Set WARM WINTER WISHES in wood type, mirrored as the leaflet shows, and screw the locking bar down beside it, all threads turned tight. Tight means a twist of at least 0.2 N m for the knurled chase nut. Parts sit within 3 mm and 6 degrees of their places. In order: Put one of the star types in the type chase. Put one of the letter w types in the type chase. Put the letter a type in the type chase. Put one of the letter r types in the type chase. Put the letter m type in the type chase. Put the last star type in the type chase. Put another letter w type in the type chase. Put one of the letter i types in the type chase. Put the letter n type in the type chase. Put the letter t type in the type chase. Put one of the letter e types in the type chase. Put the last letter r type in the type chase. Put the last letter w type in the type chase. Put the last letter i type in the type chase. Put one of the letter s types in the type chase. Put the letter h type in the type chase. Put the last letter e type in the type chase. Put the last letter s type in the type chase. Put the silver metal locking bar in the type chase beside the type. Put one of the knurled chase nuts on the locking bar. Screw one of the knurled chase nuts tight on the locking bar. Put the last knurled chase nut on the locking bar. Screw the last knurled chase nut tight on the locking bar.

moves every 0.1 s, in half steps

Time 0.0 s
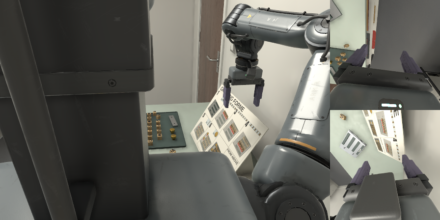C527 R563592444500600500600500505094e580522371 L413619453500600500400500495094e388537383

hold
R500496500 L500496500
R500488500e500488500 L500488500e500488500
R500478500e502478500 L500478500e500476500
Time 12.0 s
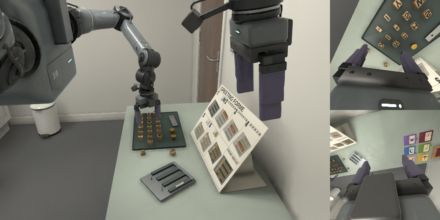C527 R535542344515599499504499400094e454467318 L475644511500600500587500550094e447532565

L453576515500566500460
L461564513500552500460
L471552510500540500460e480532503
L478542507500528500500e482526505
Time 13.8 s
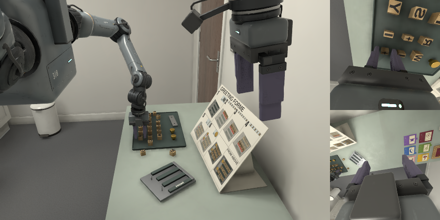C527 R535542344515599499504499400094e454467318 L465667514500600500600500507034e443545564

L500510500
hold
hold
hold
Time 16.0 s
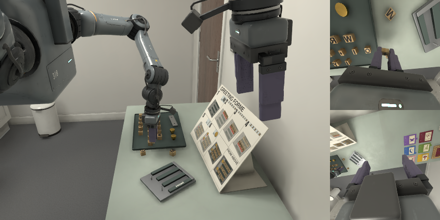C527 R535542344515599499504499400094e454468318 L483654488498600494481493402021e467541549

L529498458496598500500
L527498458498600500500
L528496460498600500500
L527498458498600502500e542496441
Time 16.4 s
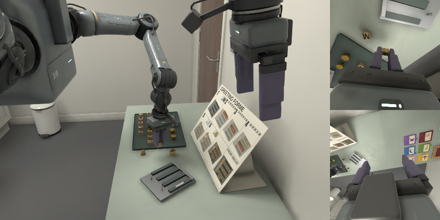C527 R535542344515599499504499400094e454467318 L490654477493600495413491451021e478538538

L529498458498600504500e542500433
L531498456500600504500e543490425
L533496456500598502500e537496425
L531500456500594502500e531502426
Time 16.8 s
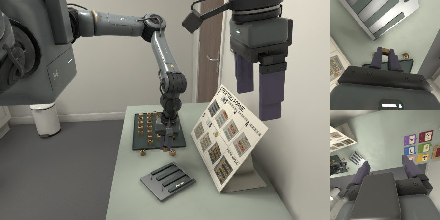C527 R535542344515599499504499400094e454468318 L497653467489599503404489525021e487538522

L531504456500590502500e529498420
L531506460502576502500
L528510464502562502500
L518514475500546500500
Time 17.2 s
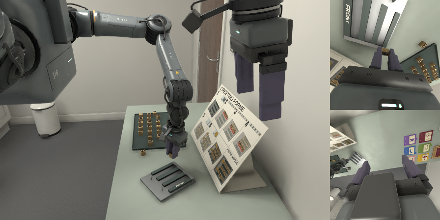C527 R535542344515599499504499400094e454467318 L504655459490599510431487571021e492537505

L513516483500534500500
L509516491502522500500
L504516494500512500500
L500512500
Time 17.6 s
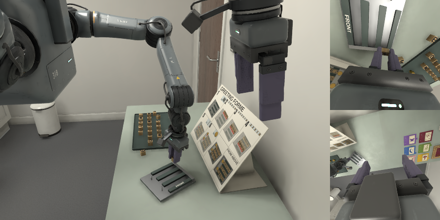C527 R535542344515599499504499400094e454467318 L505659457492599511442486580021e493538499

L498506502500502500500
hold
hold
hold
L500510500
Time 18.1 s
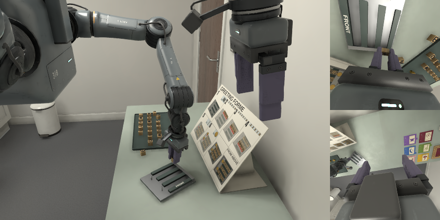C527 R535542344515599499504499400094e454467318 L505659457492599511443486581021e493539499

L500520500
L500522500
L502518500500502500500
L504512498
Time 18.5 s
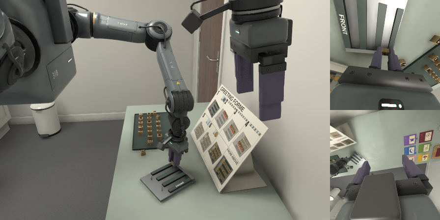C527 R535542344515599499504499400094e454467318 L505663457492599511443486581021e492542498

L502506496498500498500
L500504498494500494500
L500508500487500491500
L502510502485500489500
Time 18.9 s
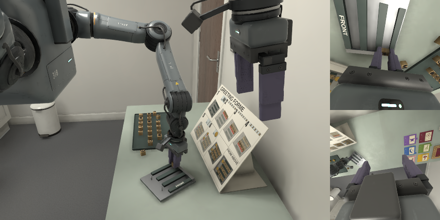C527 R535542344515599500504499400094e454467318 L505665457495600508443490582021e492542501

L502508502487500491500
L500504502492500497500
hold
L500500500500500500500
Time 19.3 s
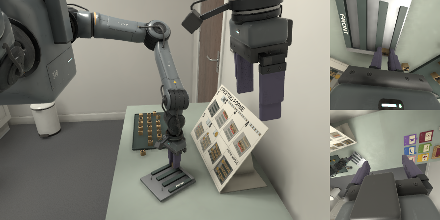C527 R535542344515599500504499400094e454467318 L505666457500600500443500582021e491543507

hold
L500500500500500500510
L500500500500500500507
hold
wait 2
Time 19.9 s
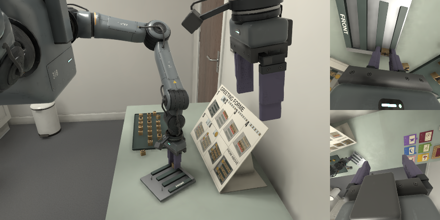C527 R535542344515599499504499400094e454467318 L505666457500600500443500582028e491543507

hold
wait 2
L500492500
L500482502500498500506
L499472510500494500500
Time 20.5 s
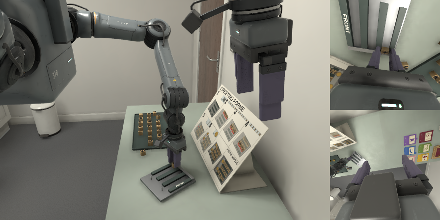C527 R535542344515599499504499400094e454467318 L505664457500600500442500581028e491541507

L494464524500488500500
L485470551500478500500
L479480578500466500500
L472490600500452500500e458500601
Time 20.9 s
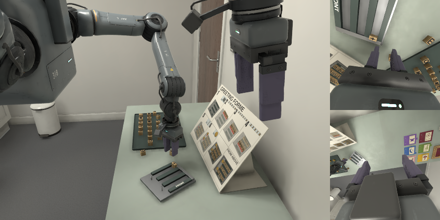C527 R535542344515599500504499400094e454467318 L502657471500600500426500567034e488536520

L469496612500442500500e439512616
L465500616500438500500
L469500612500438500500e422510601
L471502604500444502500e420512589
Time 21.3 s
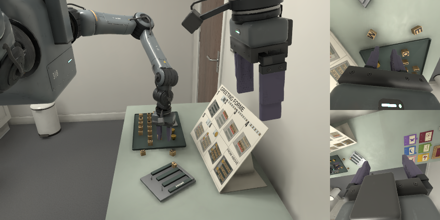C527 R535542344515599500504499400094e454468318 L495657496500600500403500526034e472539544

L474504594500452500500e426506571
L481506579500462500500
L482510565500470500500
L487516547500480500500
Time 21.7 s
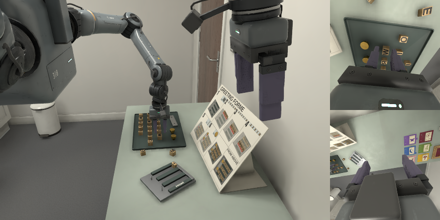C527 R535542344515599500504499400094e454467318 L490659513500600500400500498034e458539557

L490518531500488500500
L497516516500492500500
L498516506
L500512502500498500500
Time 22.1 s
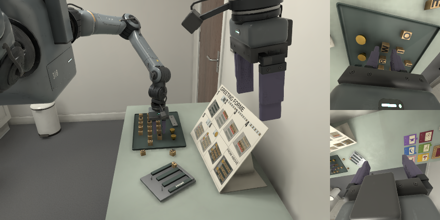C527 R535542344515599499504499400094e454467318 L489663516500600500400500493034e456541558

L500506500
hold
hold
hold
L500506500
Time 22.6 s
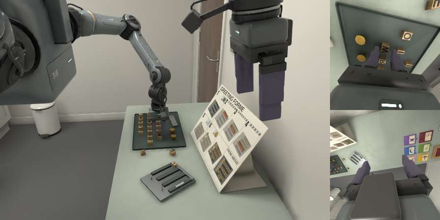C527 R535542344515599499504499400094e454467318 L489663516500600500400500493034e456541558

L502512500
L500518500
L500522500500500500481
L500518500
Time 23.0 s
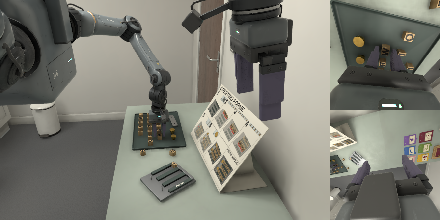C527 R535542344515599499504499400094e454467318 L489667516500600500400500493034e457543557

L500508500
hold
L500502500
hold
L500502500500500500491
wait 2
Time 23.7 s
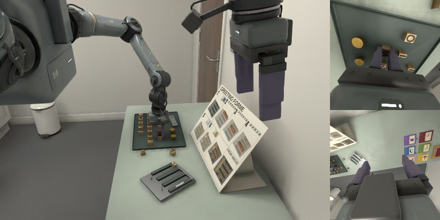C527 R535542344515599499504499400094e454467318 L489668516500600500400500493021e457544556

L500494500
L500482500
L500464498500498500500
L502452494500492500500
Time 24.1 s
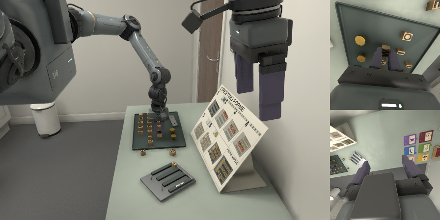C527 R535542344515599500504499400094e454467318 L489662516500600500400500491021e456542558

L506456476502476498500
L511468453502460498500
L513478429502440498500e538508471
L517486415502424496500e551516457
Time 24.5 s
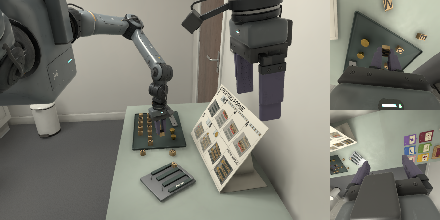C527 R535542344515599499504499400094e454468318 L492656504502600502411502455021e460541556

L518492409504414494500e557524446
L516496411504408496500e558530436
L514496413504406496500
L517496415506406496500
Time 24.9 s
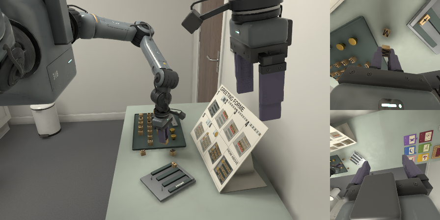C527 R535542344515599499504499400094e454468318 L496654484503600507460507408021e472547542

L517496417506406498500
L515496415506408500500e552512408
L511498419506418502500e552492406
L513500427506430502500e546480409
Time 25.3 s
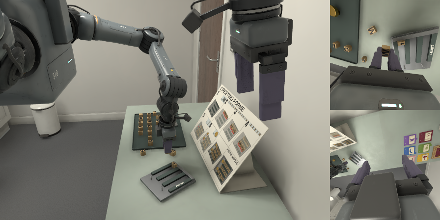C527 R535542344515599499504499400094e454467318 L498654467498599511518511402021e484550522

L510504439504444500500e533486424
L509508447502456500500e516502445
L506514462502468500500
L504516472500478500500
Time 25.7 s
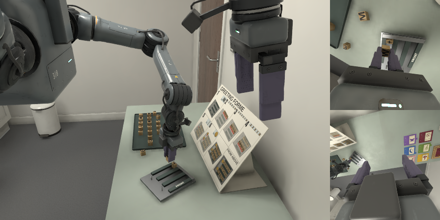C527 R535542344515599499504499400094e454467318 L500656455493599512552514416021e488550508

L501516484500486500500
L502514496500492500500
L502510500
L500506500
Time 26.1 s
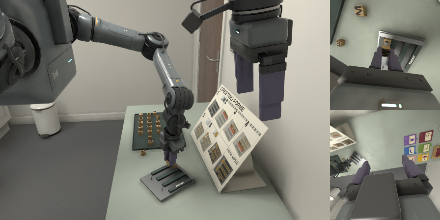C527 R535542344515599499504499400094e454468318 L501659454492599511557514419021e488553506

L500504500500500500500
hold
hold
hold
L500508502
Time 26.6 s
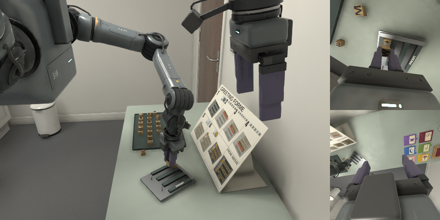C527 R535542344515599499504499400094e454468318 L501659454492599511557514419021e488553506

L500518502
L500520500
L500518498
L502512496
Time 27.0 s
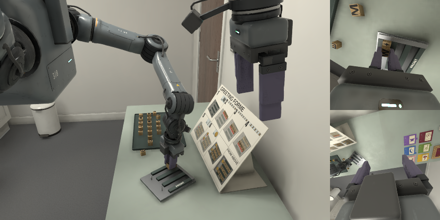C527 R535542344515599499504499400094e454468318 L501663454492599511557514419021e487555505

L502506496
L502504498494500494500
L500508500485500491500
L502510502483500489500
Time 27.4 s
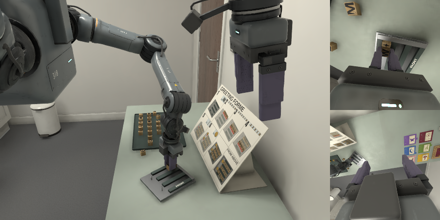C527 R535542344515599500504499400094e454468318 L501665454497600505557506418021e486556509

L502508504487500491500
L500504502492500495500
hold
hold
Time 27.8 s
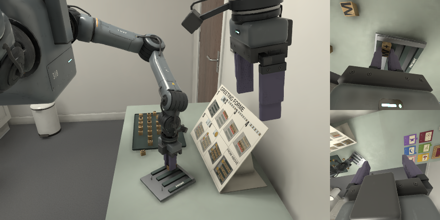C527 R535542344515599500504499400094e454468318 L501666454500600500558499418021e484557514

hold
L500500500500500500510
L500500500500500500507
hold
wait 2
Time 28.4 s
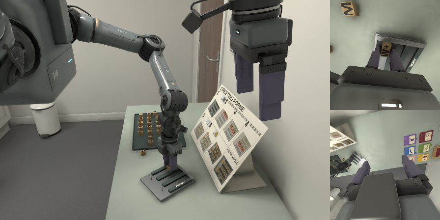C527 R535542344515599499504499400094e454468318 L501666454500600500558499418031e484557514

hold
hold
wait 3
L500492500
L500482502500500500506
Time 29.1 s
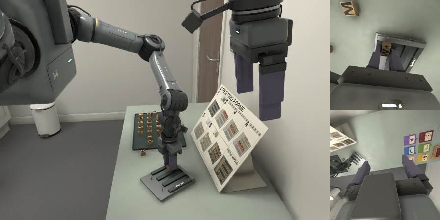C527 R535542344515599499504499400094e454468318 L501665454500600500558499418028e484556515

L497468510500506500500
L490458525500516500500
L480464555502530500500
L469478582502542502500e480462569
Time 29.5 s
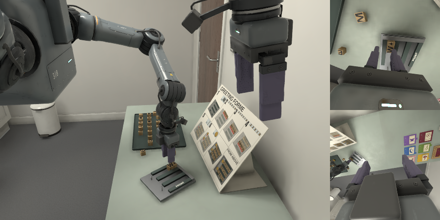C527 R535542344515599500504499400094e454468318 L499658461501600500547500411034e483551522

L460490601500554502500e467460584
L457496611500564500500
L453500613500572500500
L453500613500578500500
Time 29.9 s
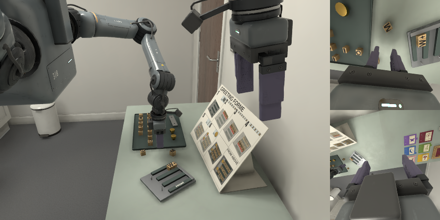C527 R535542344515599500504499400094e454468318 L489656484500600500500500400034e474542542

L455500613500580502500e416484590
L455500613500582502500e397496589
L453502615500582500500
L455500615500582500500
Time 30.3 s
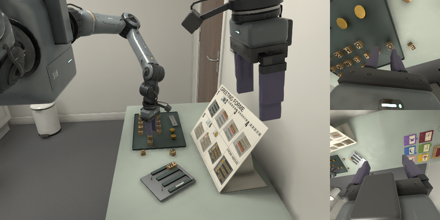C527 R535542344515599500504499400094e454468318 L479656510500600500442500418034e452539561

L457500613500580500500e385488557
L457502609500576500500e381496548
L457502605500566500500
L466502594500556500500
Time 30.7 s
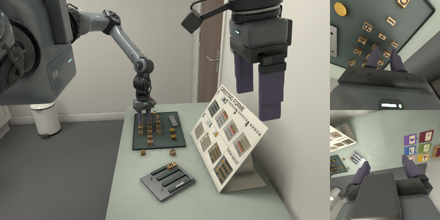C527 R535542344515599500504499400094e454468318 L469656534500600500408500462034e428536571

L471508578500544500500
L474514564500534500500
L481518545500524500500
L490522529500516500500
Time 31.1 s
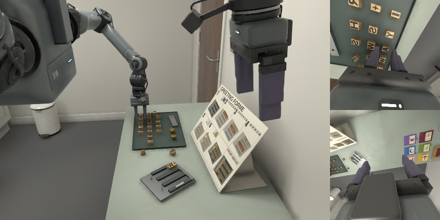C527 R535542344515599500504499400094e454468318 L463659549500600500401500488034e419534573

L495522514502510500500
L498516506
L500510502500502500500
L500506500
